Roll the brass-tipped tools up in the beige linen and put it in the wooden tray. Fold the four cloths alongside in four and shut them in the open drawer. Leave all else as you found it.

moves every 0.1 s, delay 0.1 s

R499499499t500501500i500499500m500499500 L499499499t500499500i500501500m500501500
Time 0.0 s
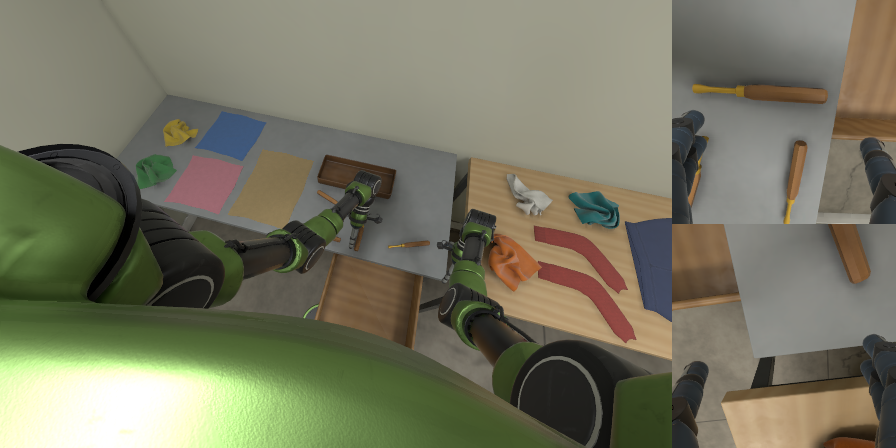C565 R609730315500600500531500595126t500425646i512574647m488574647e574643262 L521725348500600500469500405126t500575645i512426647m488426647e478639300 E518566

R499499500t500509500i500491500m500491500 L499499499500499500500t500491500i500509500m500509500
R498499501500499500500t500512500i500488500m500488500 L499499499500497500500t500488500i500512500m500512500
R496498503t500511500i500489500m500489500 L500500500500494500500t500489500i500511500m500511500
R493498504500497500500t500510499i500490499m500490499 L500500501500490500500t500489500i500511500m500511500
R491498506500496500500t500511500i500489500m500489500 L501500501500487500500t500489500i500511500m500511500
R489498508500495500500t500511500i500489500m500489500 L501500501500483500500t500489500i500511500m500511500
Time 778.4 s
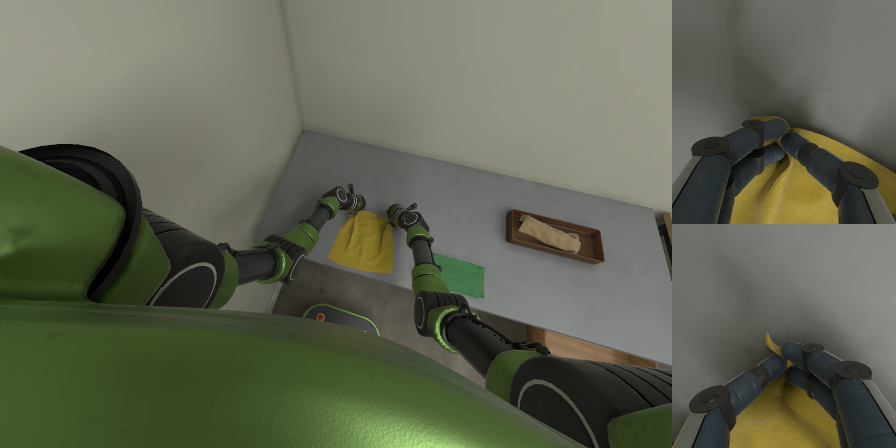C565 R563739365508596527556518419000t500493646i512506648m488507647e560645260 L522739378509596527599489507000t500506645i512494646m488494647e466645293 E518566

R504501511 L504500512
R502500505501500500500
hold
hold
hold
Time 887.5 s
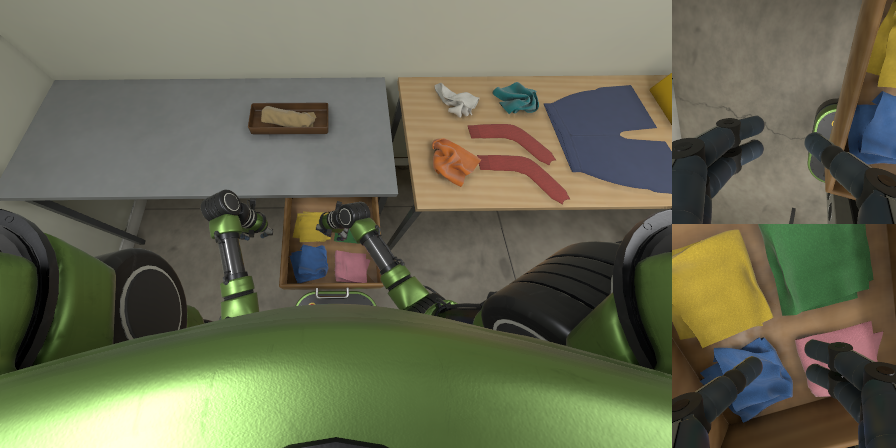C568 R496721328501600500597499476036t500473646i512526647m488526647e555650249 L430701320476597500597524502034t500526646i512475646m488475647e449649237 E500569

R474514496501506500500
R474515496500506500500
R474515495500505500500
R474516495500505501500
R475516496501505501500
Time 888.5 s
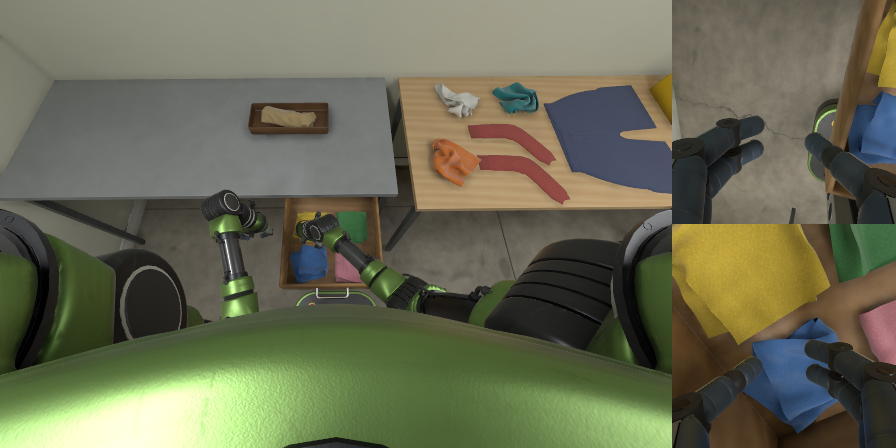C568 R475735325501600500592499460036t500473646i512526647m488526647e547649259 L430701320476597500597524502034t500526646i512475646m488475647e449649237 E500569

R490507498
R496504498500501501500
hold
hold
hold
R501501499
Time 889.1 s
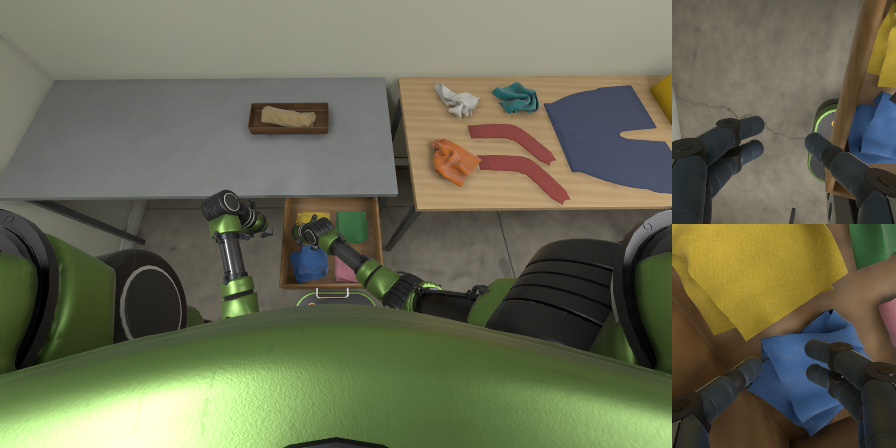C568 R471738324500600500591500458036t500473646i512526647m488526647e544648260 L430701320476597500597524502034t500526646i512475646m488475647e449649237 E500569

R501502499
R501505498500499499500
R501508497500498499500
R501511496500497499500
R502514496500497499500
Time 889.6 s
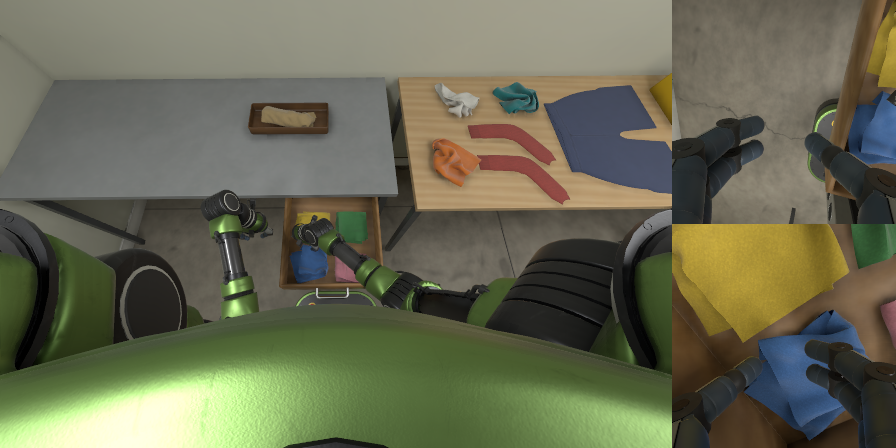C568 R472740324501600500592499460036t500473646i512526647m488526647e543648261 L430701320476597500597524502034t500526646i512475646m488475647e449649237 E500569

R502514497500497499500
R503515497499496499500
R502515498
R501515499500498499500
R501514499500499499500
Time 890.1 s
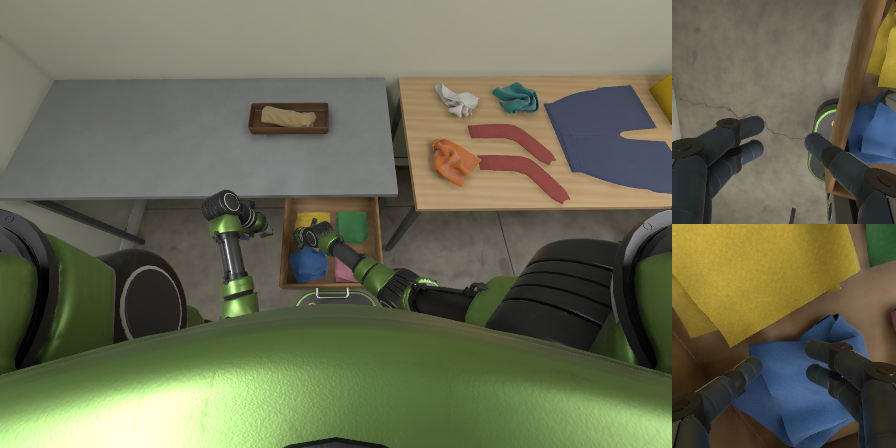C568 R472746323502600499593498464036t500473646i512526647m488526647e541648263 L430701320476597500597524502034t500526646i512475646m488475647e449649237 E500569

R501512498
R500509499
R500506499500500499500
hold
hold
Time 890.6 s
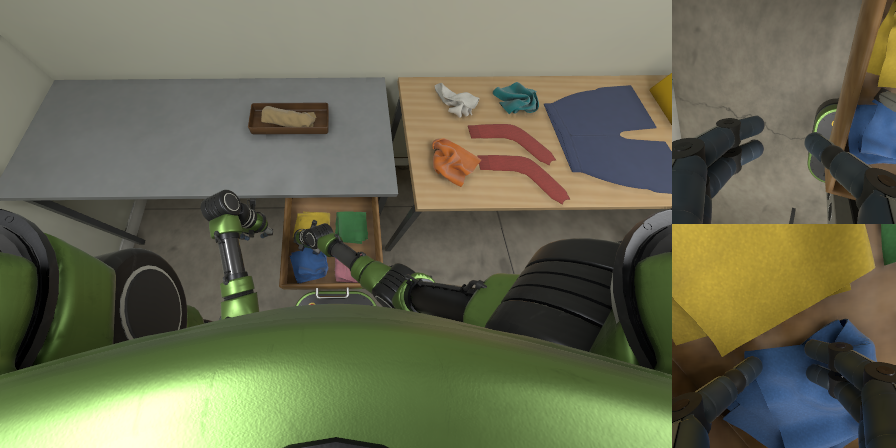C568 R472751323504600499593496464036t500473646i512526647m488526647e538647266 L430701320476597500597524502034t500526646i512475646m488475647e449649237 E500569

hold
R501500499
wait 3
R501501499
R501502499
Ri500501500
hold
R500502499
hold
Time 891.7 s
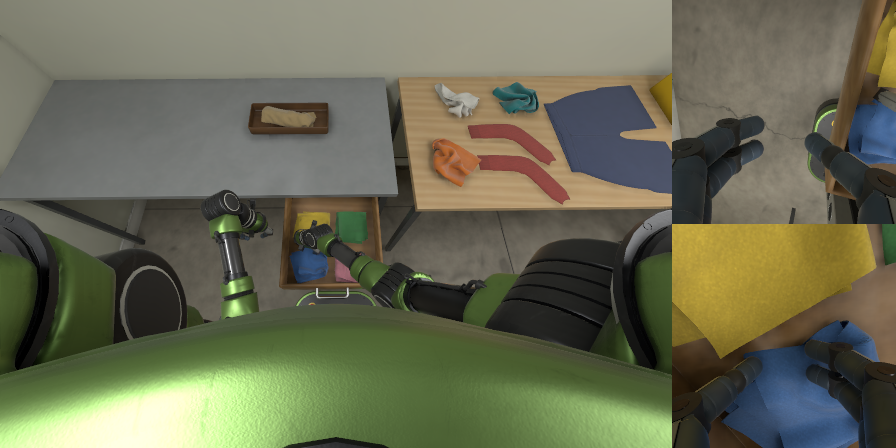C568 R472751323504600499593496464036t500473645i512526646m488526646e538647267 L430701321476597500597524502034t500526646i512475646m488475647e449649237 E500569

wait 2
Rt500504500i500497500m500496500
R502501499t500505500i500496500
R503501498m500495500
R504501498t500505500i500496500m500495500
R504502498t500505500i500496500m500495500
